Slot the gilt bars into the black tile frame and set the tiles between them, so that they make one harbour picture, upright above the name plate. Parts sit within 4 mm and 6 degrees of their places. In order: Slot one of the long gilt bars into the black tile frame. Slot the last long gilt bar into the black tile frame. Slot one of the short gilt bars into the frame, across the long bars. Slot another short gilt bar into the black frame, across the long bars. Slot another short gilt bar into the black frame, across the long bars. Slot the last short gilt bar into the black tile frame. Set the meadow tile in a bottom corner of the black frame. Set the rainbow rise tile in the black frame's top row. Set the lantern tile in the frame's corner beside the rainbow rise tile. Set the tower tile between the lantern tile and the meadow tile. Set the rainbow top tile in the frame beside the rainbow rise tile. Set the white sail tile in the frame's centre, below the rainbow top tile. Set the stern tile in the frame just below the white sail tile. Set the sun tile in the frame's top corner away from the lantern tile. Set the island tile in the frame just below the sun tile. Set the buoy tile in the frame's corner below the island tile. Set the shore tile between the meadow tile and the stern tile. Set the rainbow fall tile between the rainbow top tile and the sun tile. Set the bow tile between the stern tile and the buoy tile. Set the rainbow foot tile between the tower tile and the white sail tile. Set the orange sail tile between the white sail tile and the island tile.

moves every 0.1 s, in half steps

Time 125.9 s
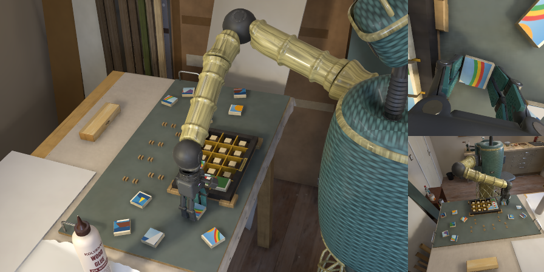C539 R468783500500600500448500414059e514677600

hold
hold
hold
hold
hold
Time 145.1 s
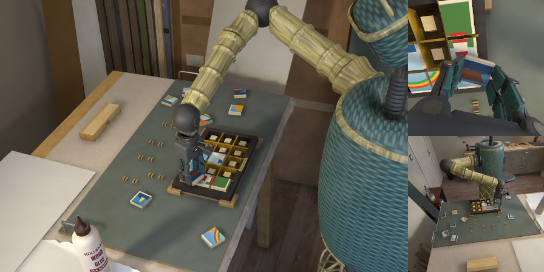C539 R470769528498600500432499426051e534672618

R611500575501462498500e609504578
R611500575501464498500e614508571
R600500567501466498500e610510562
R586500558501470498500e602514552
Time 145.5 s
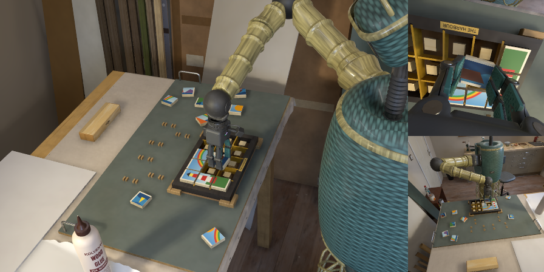C539 R492769544498600500454499411051e559674634

R565504542502478497500
R544510528502486497500
R521516516501492498500
R508518505
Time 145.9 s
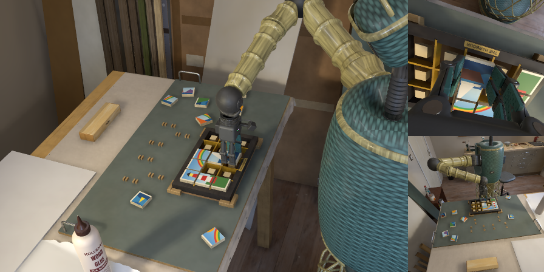C539 R501772550499600500463500407051e571676640

R503512499
hold
hold
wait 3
R498500499
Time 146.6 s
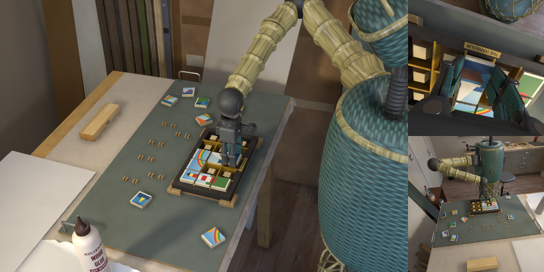C539 R501773550499600500463500407051e571677640

hold
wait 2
R499500497
R499506497
R499510497
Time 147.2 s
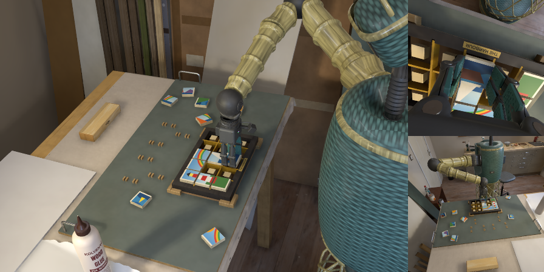C539 R501774549499600500463500407051e570677639

R500510500
R500508500
R501508498
R501506498
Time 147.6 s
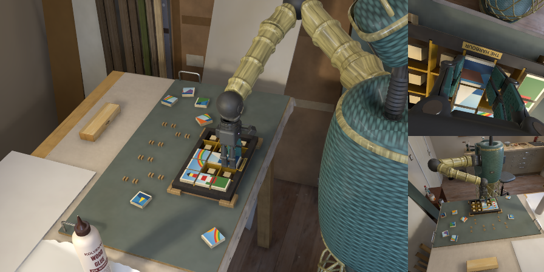C539 R501776549499600500463500407051e569678639

hold
R500500500500500500510
R500500500500500500504
hold
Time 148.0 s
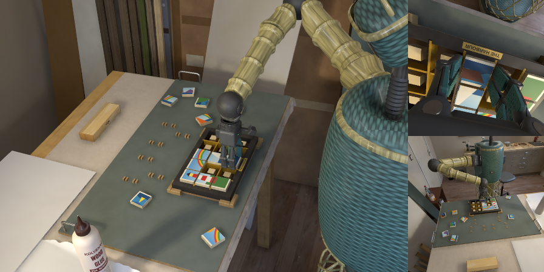C539 R501776549499600500463500407056e569678639

hold
hold
hold
R500490500500502500500e507504504
R500478507500504500504
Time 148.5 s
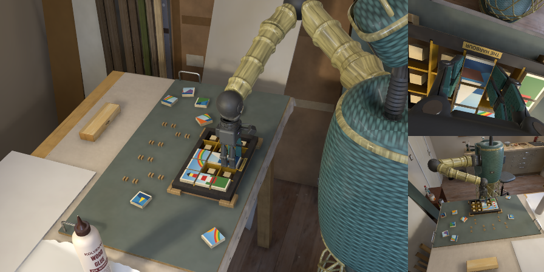C539 R501775549499600500462500407055e570678640

R504466524500512500500
R505460544500522500500
R508472572500534500500e577504521
R510488595500546500500e591520525
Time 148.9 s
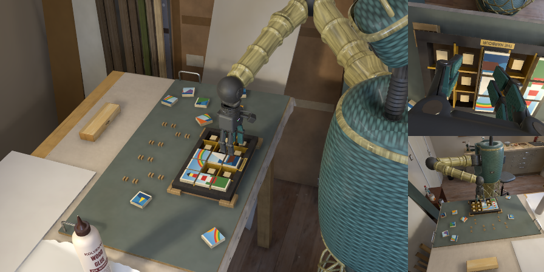C539 R502768562499600500444499417059e582677643

R512498610500554500500e598528525
R511500619501558498500e600526522
R513500620501560498500e593528515
R513500620501560498500e588530512
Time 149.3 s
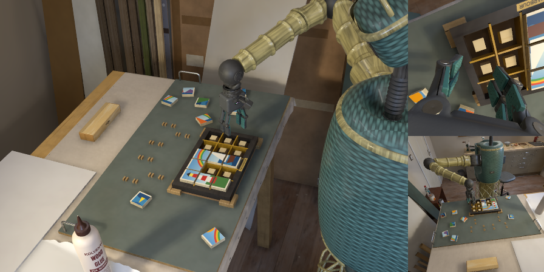C539 R505768589499600499413499450059e604684648

R512500622500560500500e579528506
R512500622502560501500e570526502
R512500622503560499500e561524501
R511500619503558499500e550522499
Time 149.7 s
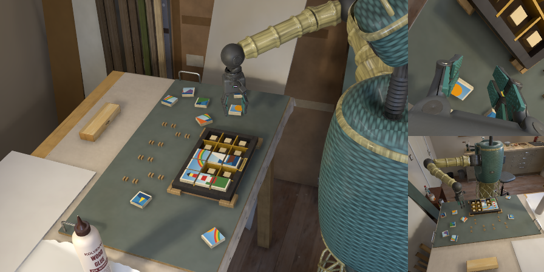C539 R508768616499600499400499494059e620690649

R510506606503552499500e539520499
R508514591503544499500
R507528566501534498500
R503538543501522498500
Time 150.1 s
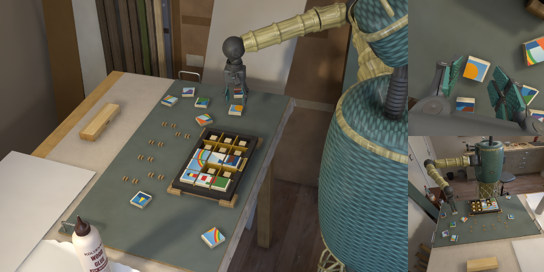C539 R510773634500600499403500524059e627694649

R501534520503510499500
R500522504
R499510497502500501500
hold
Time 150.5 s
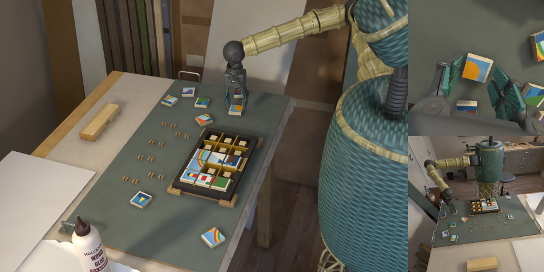C539 R510777636500600500404500527059e627695649

hold
R498510499
R498522499
R497524498
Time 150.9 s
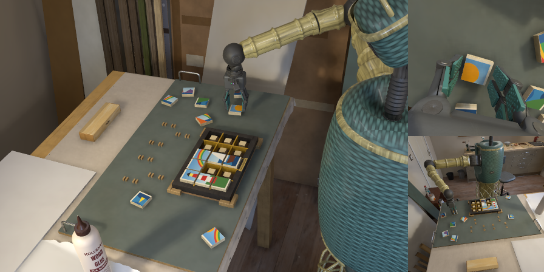C539 R509780636500600500404500527059e626695649

R497520498
R498512499
R498504499
hold
hold
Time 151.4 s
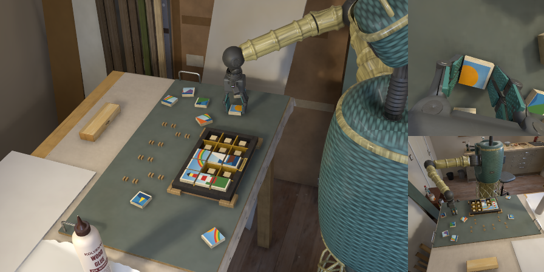C539 R509783636500600500404500527059e624695649

R501500498500500500486
hold
hold
hold
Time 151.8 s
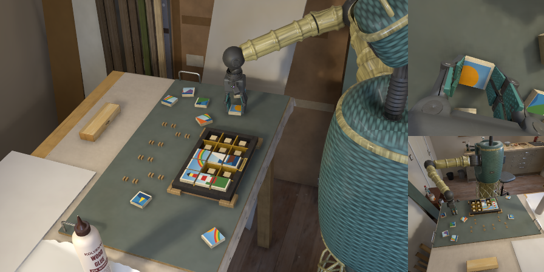C539 R509783636500600500404500527051e625695649

hold
hold
R498486496
R495474492500506500500
R489456476500522500500
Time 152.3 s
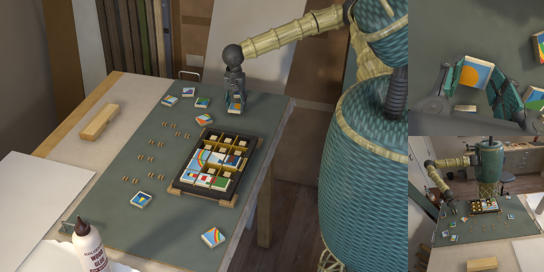C539 R508780635500600500405500531051e625694649

R481446459500538500500
R470454440501558498500e466482502
R462472426500574500500
R460490419500578500500
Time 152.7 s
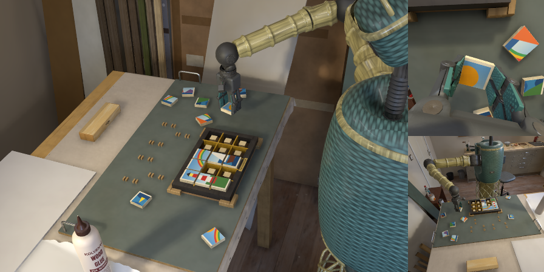C539 R501771621499600500429499571051e618690649

R458496421500578500500
R461498420499580502500
R461500420499580502500e435480494
R461500420499578502500e430482490
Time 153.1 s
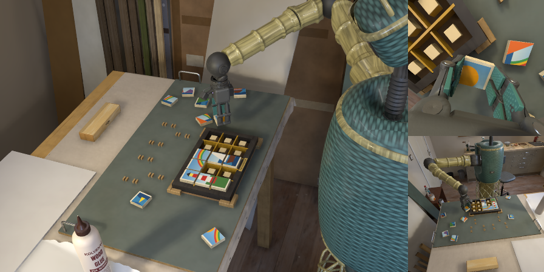C539 R494771605499600501475499597051e602684648

R462500423498578499500e431476489
R461498427497574501500e429480485
R470498440499560502500e444486487
R481500459500540500500
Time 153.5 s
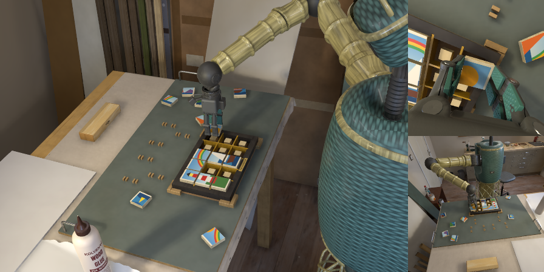C539 R485771589499600500531500595051e587679645

R491508480500522500500
R499512494
R501510498
hold
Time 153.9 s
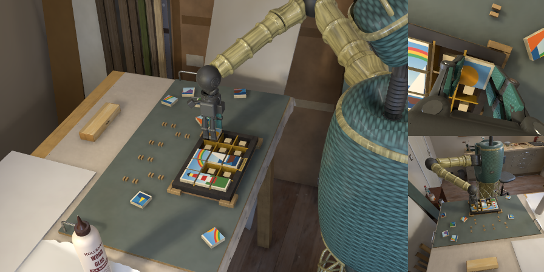C539 R485773587499600500537500593051e584679644

hold
hold
R500500500
R500504500
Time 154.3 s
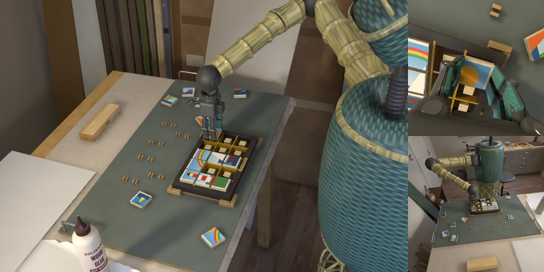C539 R485773587499600500537500593051e584679644

R500508500
R499510497
R499508497
R500508500
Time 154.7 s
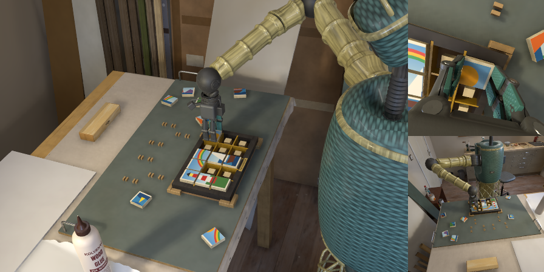C539 R485776587500600500537500593051e583679644

R500506500
hold
R499500497499500502510
R499500497499500502504
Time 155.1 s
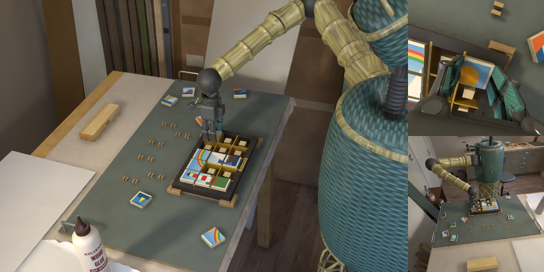C539 R485776587499600500537500593055e584680644

R500500500500500500500
R500500500
hold
hold
R500488500
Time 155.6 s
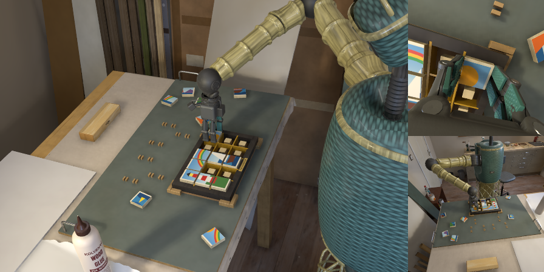C539 R485776587499600500537501593055e584680644

R497478508500496500500
R493476526500484500500
R487480546500470500504e518504505
R478488574500454500500e516516505
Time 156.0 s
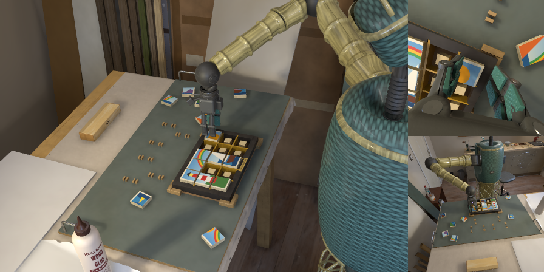C539 R483772593499600500525501597057e587679645

R471498596500442500500e517514506
R468500608500434500500e511514505
R467500614503430499500e507514504
R467500617503428499500e496516502
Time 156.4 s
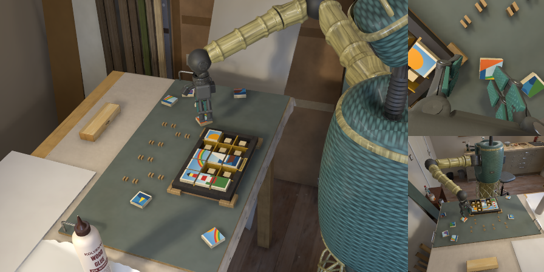C539 R477771613499600499483501599059e589683646

R465500616502428501500e490514501
R465500616502428501500e488510500
R467500614502430501500e479514499
R467498614502430501500e473514497
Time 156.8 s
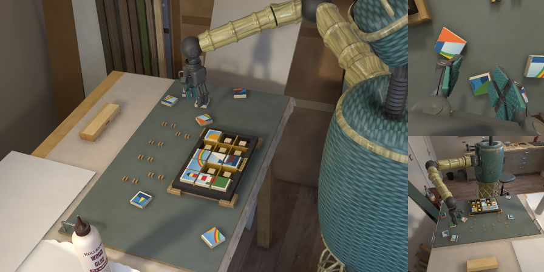C539 R469772642500600499430501571059e586686646

R466500611502430501500e466514494
R466500607503434502500e464514493
R470500597503438502500e459514493
R475504579502450501500e465516492
